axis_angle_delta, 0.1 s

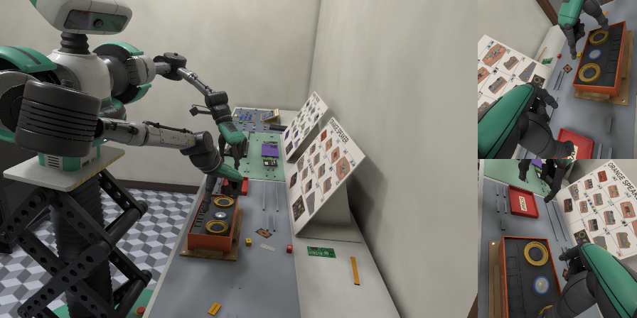R 431 -2 906, 0 0 -100, 56 83 0, 68, tips 15 -11 123, 15 102 125, 6 43 74, -10 40 66, -22 39 60. L 404 212 930, 0 0 -100, -77 64 0, 41, tips 15 -9 125, 15 -85 126, 6 -43 74, -10 -40 66, -21 -39 60. Base. Camera 598 -772 1347, -15 92 -37, 98 18 5

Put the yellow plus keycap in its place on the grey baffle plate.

right position: 1.9 -0.7 0.3; rotation: 0.00 0.00 1.00 10.5; gripper: 4.9; thumb: 0.0 1.6 -0.1; index: -0.1 -1.2 0.0; middle: 0.0 0.0 0.0; ring: 0.0 0.0 0.0; little: 0.0 0.0 0.0
left position: 0.0 0.0 0.0; gripper: 4.0; thumb: 0.0 0.0 0.0; index: 0.0 -0.1 0.0; middle: 0.0 0.0 0.0; ring: 0.0 0.0 0.0; little: 0.0 0.0 -0.1
base: 0.0 0.0 0.0
